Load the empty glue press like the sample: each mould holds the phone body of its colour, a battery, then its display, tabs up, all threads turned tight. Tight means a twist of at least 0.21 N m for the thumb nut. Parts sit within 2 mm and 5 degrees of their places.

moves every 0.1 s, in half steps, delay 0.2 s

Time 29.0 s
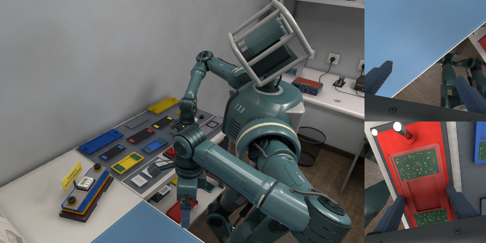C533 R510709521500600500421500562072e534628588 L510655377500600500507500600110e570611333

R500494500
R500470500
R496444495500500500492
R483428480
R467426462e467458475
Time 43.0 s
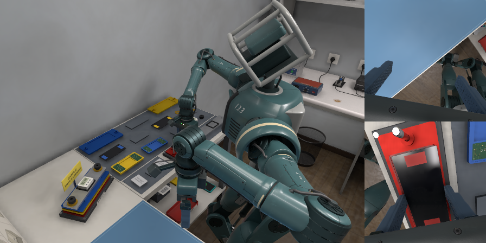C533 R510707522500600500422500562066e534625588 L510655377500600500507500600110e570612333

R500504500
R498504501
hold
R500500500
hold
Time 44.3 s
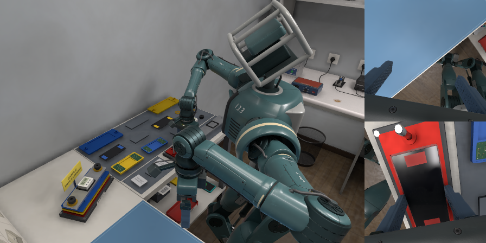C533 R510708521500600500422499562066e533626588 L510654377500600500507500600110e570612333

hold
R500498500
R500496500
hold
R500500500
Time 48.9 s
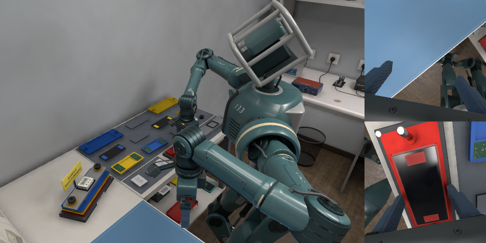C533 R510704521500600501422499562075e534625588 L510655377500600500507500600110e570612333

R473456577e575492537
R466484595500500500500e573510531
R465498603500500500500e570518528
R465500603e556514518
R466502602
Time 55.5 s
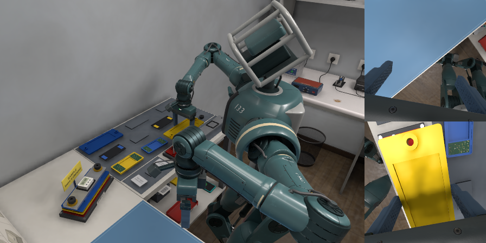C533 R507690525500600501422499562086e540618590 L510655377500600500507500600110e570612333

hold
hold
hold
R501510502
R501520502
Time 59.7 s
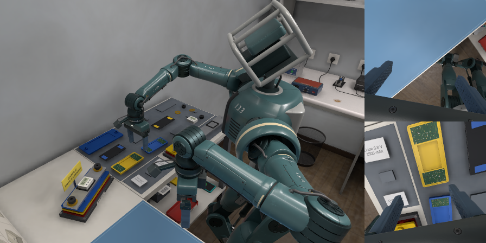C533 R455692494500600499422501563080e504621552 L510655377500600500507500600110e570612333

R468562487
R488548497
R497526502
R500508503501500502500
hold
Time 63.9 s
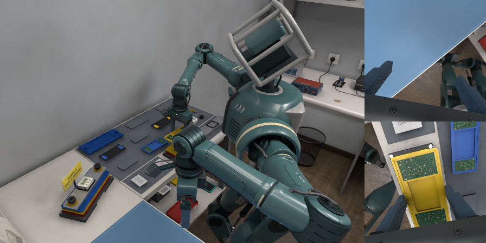C533 R504692518498600500422499562067e531617585 L510654377500600500507500600110e570612333

R511548504
R500528500
hold
hold
hold
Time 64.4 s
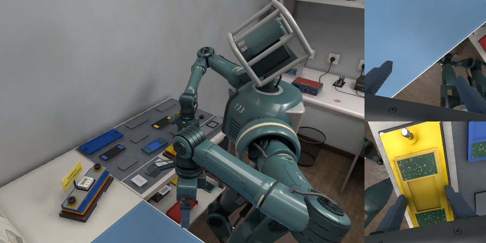C533 R510704521499600500422499562067e534623588 L510655377500600500507500600110e570612333

hold
R500500500
R500502500
R500506500502500499500
R500506500
R500508500
R500510500
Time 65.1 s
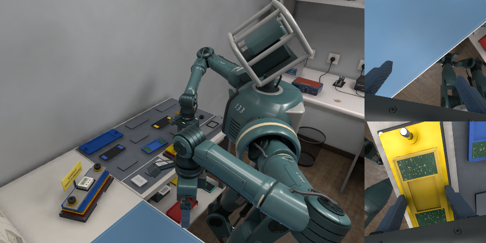C533 R510705521500600501422499562067e534623588 L510655377500600500507500600110e570612333

hold
hold
R500502500500500500510
hold
hold
hold
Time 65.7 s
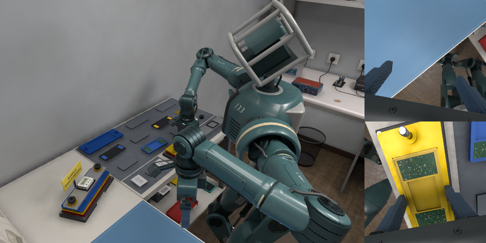C533 R510706521500600501422499562068e533624588 L510655377500600500507500600110e570612333

R500498500
hold
R498494501
R499476498
R496456495500500500496
R482442479
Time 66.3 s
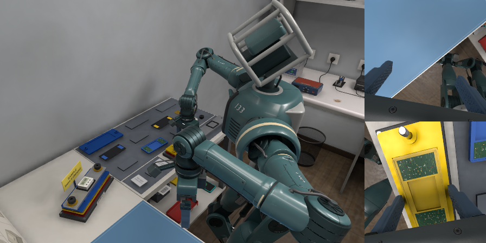C533 R510705521500600501422499562077e534624588 L510655377500600500507500600110e570612333

R465442459e462460466
R450464443
R442486431
R437498425497502500500
R438502426
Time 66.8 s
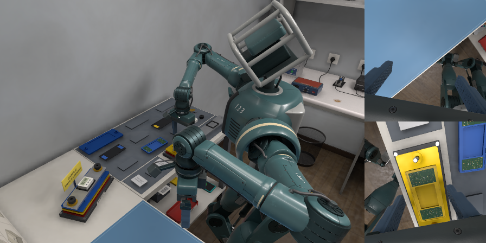C533 R503692513499600501422499562073e527616581 L510655377500600500507500600110e570612333

R439508428
R443520433
R453546447
R471566467
R486562485e484528475
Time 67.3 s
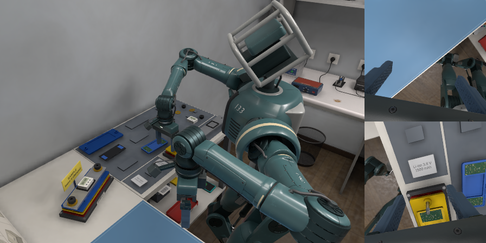C533 R488693495500600500422500563073e510618562 L510654377500600500507500600110e570612333

R495542496500500503500
R500522500
hold
hold
R500512503
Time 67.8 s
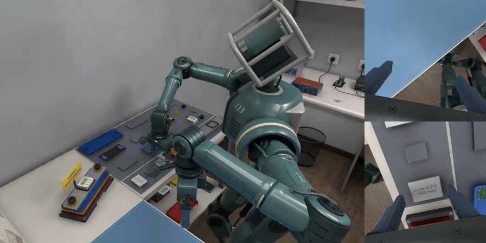C533 R482707488499600500422500563073e505625555 L510655377500600500507500600110e570612333

R500524503500498500500
R501528502
R500522500
R500512500
hold
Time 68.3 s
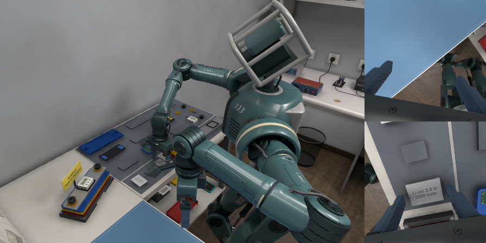C533 R482711489499600500422500562073e505627555 L510655377500600500507500600110e570612333

hold
hold
hold
R500500500500500500483
hold
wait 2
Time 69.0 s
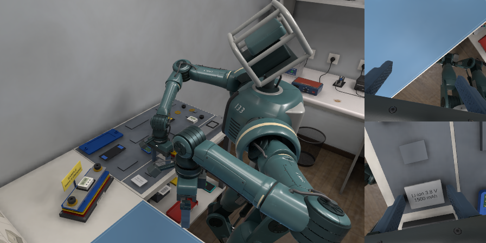C533 R482713488499600500422500562068e505628554 L510655377500600500507500600110e570612333

hold
hold
R500474500
R502444503
R511424512
R518416521500504500500
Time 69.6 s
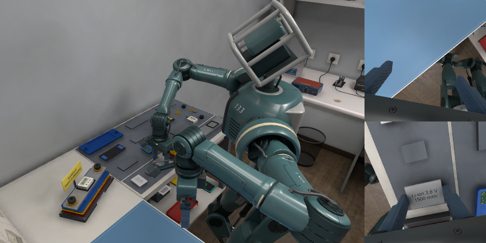C533 R482709489499600500422500562059e505627555 L510655377500600500507500600110e570612333

R523434528500522500500
R525460531499544498500e525472534
R527480530500558497500e523478531
R528486531502564499500
R532492536500566500500
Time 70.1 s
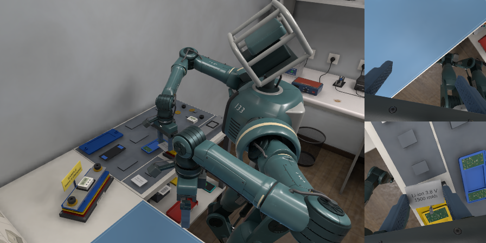C533 R488692495499600499438500579059e511616564 L510654377500600500507500600110e570612333

R537496543500568500500
R540498547500570500500
R541500549500568500500e545496547
R541502549502568499500e545498544
R540500547502568499500e548502544
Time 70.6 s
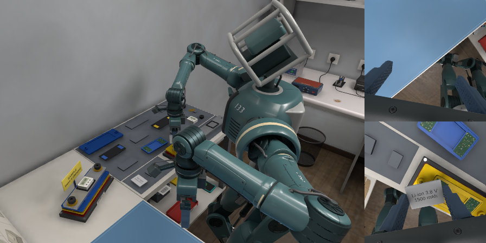C533 R497690505499600499492500600059e520615575 L510655377500600500507500600110e570612333

R537502543500566500500e546506538
R532508536500564500500e540508530
R527534530500546497500
R523556525500526497500
R514556515500510500500
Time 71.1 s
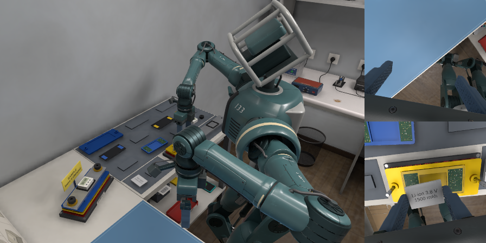C533 R508692519499600500556501583059e533615586 L510655377500600500507500600110e570612333

R505546506
R500524500
hold
hold
R500500500
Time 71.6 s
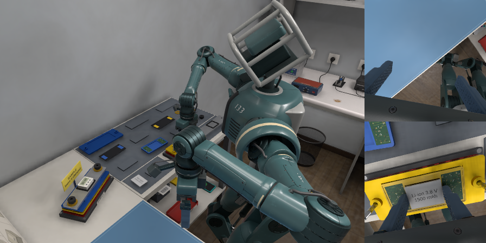C533 R510704521500600500562500578059e534622588 L510655377500600500507500600110e570612333

hold
R500502500
R500504500
R500506500
R500506500
R500506500
hold
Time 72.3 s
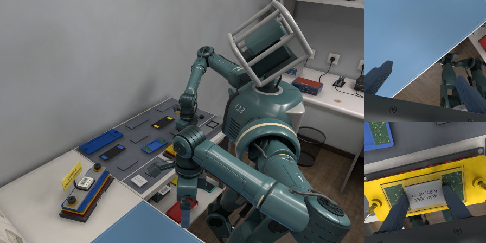C533 R510705521499600500562500578059e534622588 L510655377500600500507500600110e570612333

R500502500
hold
hold
R500502500500500500510
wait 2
R500502500
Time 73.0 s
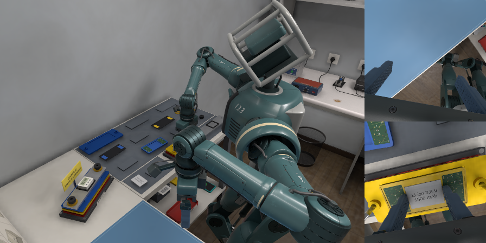C533 R510705521499600500562501578065e534623588 L510655377500600500507500600110e570612333

hold
R500500500
R498488504
R492468513
R485462524500490500505
R479472535500472500500e531484515
R470486547500454500500
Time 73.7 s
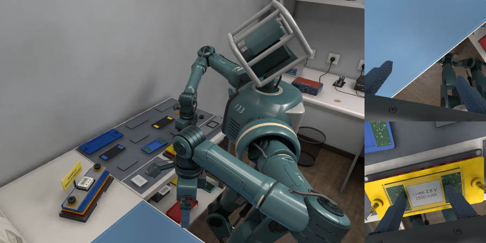C533 R509702523499600500562501578069e536622589 L510655377500600500507500600110e570612333

R462494560500440500500
R458498571500434500500
R456500578500434500500
R454500579500434500500
R453500577501432502500
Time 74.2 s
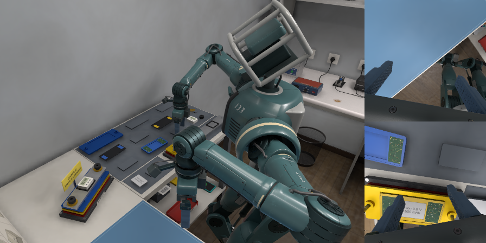C533 R501698537500600499522501598074e546621594 L510655377500600500507500600110e570612333

R453502577501432502500
R452502580500432500500e503498500
R456502575500432500500e496498498
R462502563501434502500e493502498
R469510555501442502500e490504497
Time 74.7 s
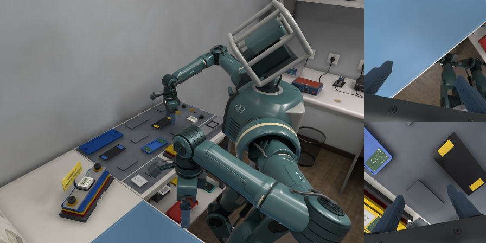C533 R488698559500600499460501592074e551622596 L510654377500600500507500600110e570612333

R469522553501456502500e484506495
R475534541500472500500e480506493
R487538522
R494528509
R500512503
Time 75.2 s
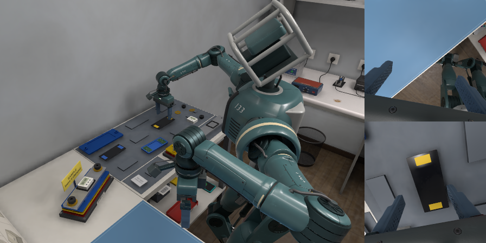C533 R479702574500600499423500564074e548623595 L510655377500600500507500600110e570612333

hold
hold
R500500500
R500508500
R498520501503498500500e494514499
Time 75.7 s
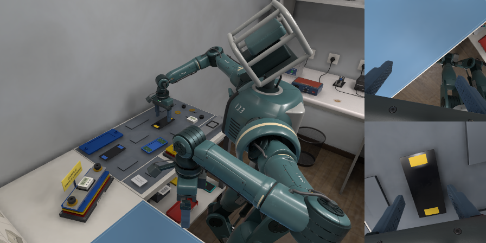C533 R478706575500600499422500563074e546624594 L510655377500600500507500600110e570612333

R497528500e494522499
R500528500e493514498
R500518500
hold
R500502500
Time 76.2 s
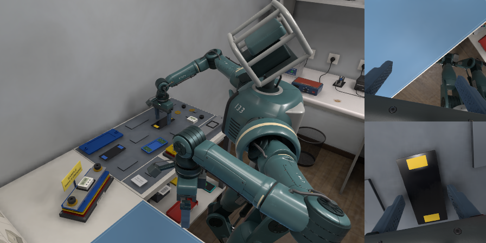C533 R478712575500600500422500562074e545628594 L510655377500600500507500600110e570612333

hold
hold
hold
R500500500500500500482
hold
hold
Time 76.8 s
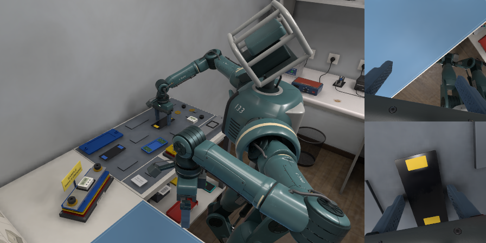C533 R478713575499600500422499562074e545628594 L510655377500600500507500600110e569612333

hold
hold
hold
R500472500
R500442497
R508420484
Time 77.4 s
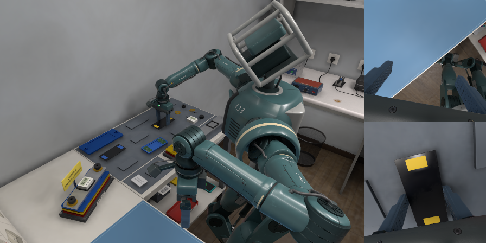C533 R478713575499600500422499562061e545628594 L510655377500600500507500600110e569612333

R519414466
R532428442
R543456421
R549478411
R553494406e492490496
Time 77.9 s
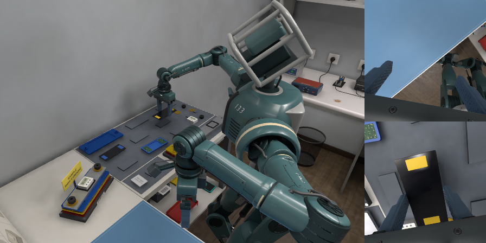C533 R482693568499600501422499562061e551623596 L510655377500600500507500600110e569612333

R553500403e486486495
R553500403
R553500406
R551506407
R544530422
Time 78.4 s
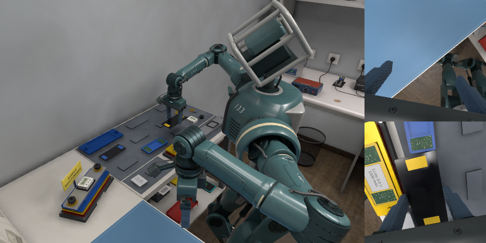C533 R496690542499600501422499562061e548621595 L510655377500600500507500600110e569612333

R533552443
R519558469e466512485
R507548490
R500526500
hold
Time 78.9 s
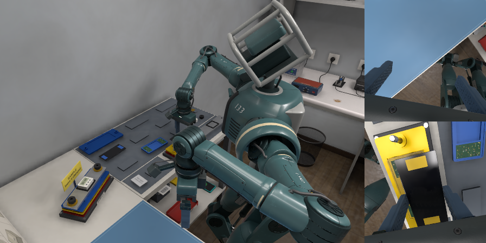C533 R507700524500600501422499562061e536622589 L510655377500600500507500600110e570612333

hold
hold
hold
R510500493
R519502486
R518504487
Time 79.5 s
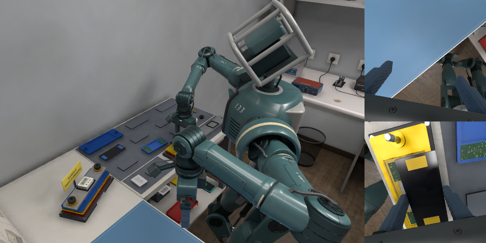C533 R507703524500600500422499562061e536623589 L510655377500600500507500600110e570612333

R511504492
R506504495
R502504499
R500506500
R500506500
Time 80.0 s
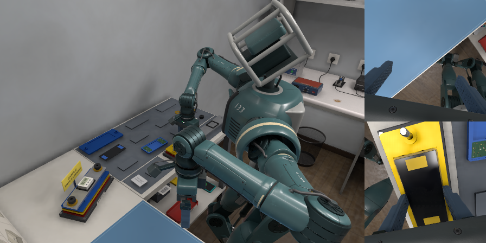C533 R510704521500600501422499562061e534624588 L510655377500600500507500600110e570612333

hold
hold
R500502500500500500510
R500502500500500500509
hold
hold
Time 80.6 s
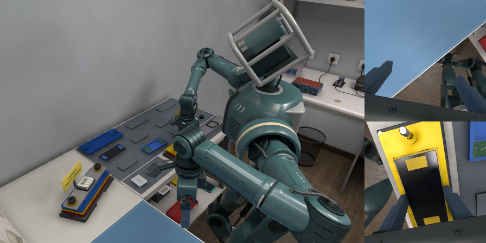C533 R510705521500600500422500562061e534624588 L510655377500600500507500600110e570612333

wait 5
R500500500500500500489
hold
hold
hold
hold
